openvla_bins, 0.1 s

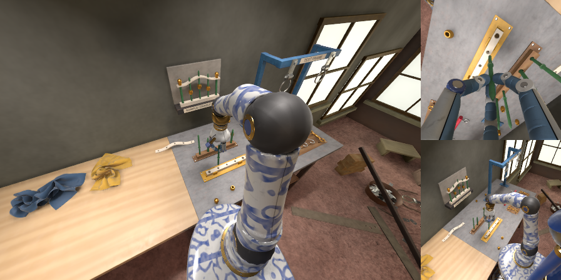R 44 45 708, 1 68 73, -44 -66 62, 6, tips 0 -10 146, 10 6 147, -9 5 147. Base. Camera 728, 0 -69 -72

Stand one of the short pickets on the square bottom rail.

129 132 129 128 128 128 0 128 128 128 128 128 128 128 128 128 128 128 128
